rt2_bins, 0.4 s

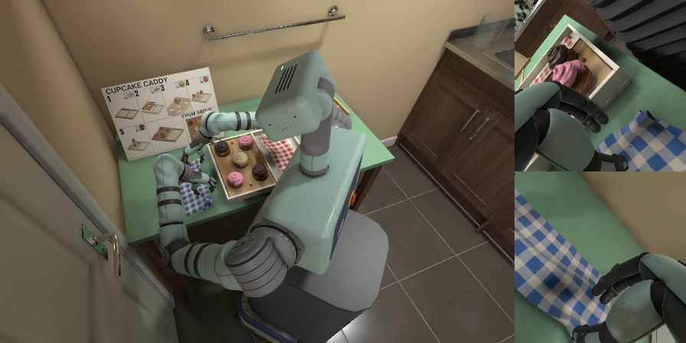R 530 -120 840, 0 1 -100, 68 73 1, 36, tips 13 15 105, 18 63 105, 4 64 105. L 417 -19 842, -1 -1 -100, 68 73 -2, 37, tips 12 -15 104, 17 -64 105, 3 -64 105. Base. Camera -17 429 1717, 27 -56 -78, -89 -45 2

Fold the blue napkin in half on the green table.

0 125 124 119 128 128 128 141 128 128 128 128 128 128 128 128 128 114 140 127 130 126 114 154 128 124 128 128 130 128 128 129 128 128 128 128
